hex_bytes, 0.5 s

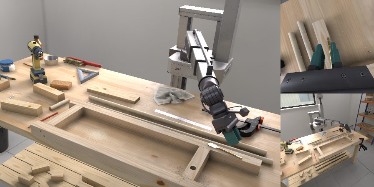R 388 627 919, 49 78 -39, -63 0 -78, 18. Camera 740, 2 44 90, 100 -5 0

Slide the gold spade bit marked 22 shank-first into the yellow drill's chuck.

7018019367FF8287FECF5
